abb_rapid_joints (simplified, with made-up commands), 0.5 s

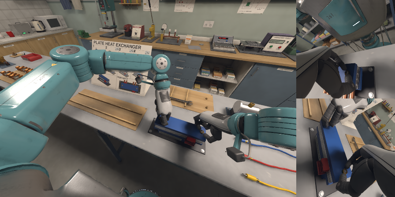R joints 118 46 -111 135 61 -54 60, 422 -93 74, 0 -2 -100, 76 65 -1, 9, tips 18 30 107, 18 63 109, 7 44 65. L joints 106 28 -99 92 131 -78 -85, 423 73 75, 0 0 -100, 79 62 0, 8, tips 19 -30 106, 18 -62 108, 7 -45 63. Torso joints 242. Base. Head 22 44. Camera 171 31 439, 67 27 -69, 38 -93 0
T_ROB_R: MoveAbsJ [117.8,45.7,-110.7,134.7,60.7,-53.7,59.8], v10, fine, tool0;
T_ROB_R: g_MoveTo 8.8;
T_ROB_R: Set_thumb [17.6,29.6,106.6];
T_ROB_R: Set_index [17.8,62.5,108.5];
T_ROB_R: Set_middle [6.6,44.2,65.0];
T_ROB_L: MoveAbsJ [105.8,28.4,-98.9,92.2,131.3,-78.1,-84.9], v10, fine, tool0;
T_ROB_L: g_MoveTo 7.9;
T_ROB_L: Set_thumb [18.7,-30.4,106.3];
T_ROB_L: Set_index [18.0,-62.0,107.7];
T_ROB_L: Set_middle [6.6,-44.7,63.0];
Set_torso [241.6];
Set_base [0.0,0.0,0.0];
Set_head [22.1,44.0];

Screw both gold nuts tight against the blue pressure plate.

T_ROB_R: MoveAbsJ [113.1,47.2,-106.3,118.7,106.4,-44.8,-21.0], v150, fine, tool0;
T_ROB_R: g_MoveTo 7.9;
T_ROB_R: Set_thumb [17.6,30.6,106.2];
T_ROB_R: Set_index [17.6,62.8,107.5];
T_ROB_R: Set_middle [6.6,43.4,73.3];
T_ROB_L: MoveAbsJ [112.1,41.0,-105.8,110.8,119.9,-49.7,-42.3], v150, fine, tool0;
T_ROB_L: g_MoveTo 7.8;
T_ROB_L: Set_thumb [17.7,-30.3,106.3];
T_ROB_L: Set_index [17.4,-62.6,107.7];
T_ROB_L: Set_middle [6.6,-43.4,72.8];
Set_torso [240.2];
Set_base [-0.1,0.1,0.0];
